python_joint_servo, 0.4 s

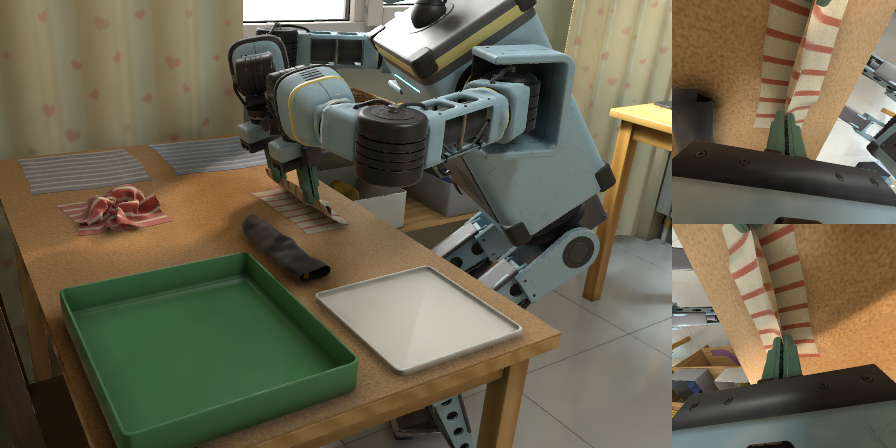R joints 126 6 -91 88 103 -95 -27, 446 28 54, -22 -6 -97, 92 33 -23, 2. L joints 122 43 -86 120 102 -92 8, 401 149 54, -21 -6 -98, -92 -33 22, 2. Torso joints 280. Base. Camera 614 1300 506, -20 -89 -40, -98 20 5
right.servo_j([2.193, 0.110, -1.582, 1.539, 1.795, -1.657, -0.475])
right.gripper.move(0.002)
left.servo_j([2.134, 0.742, -1.509, 2.098, 1.779, -1.602, 0.137])
left.gripper.move(0.002)
torso.move(0.280)
base.move(0.000, 0.000, 0.000)

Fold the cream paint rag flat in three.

right.servo_j([2.153, 0.062, -1.598, 1.407, 1.808, -1.688, -0.556])
right.gripper.move(0.000)
left.servo_j([2.084, 0.740, -1.518, 2.010, 1.795, -1.595, 0.048])
left.gripper.move(0.001)
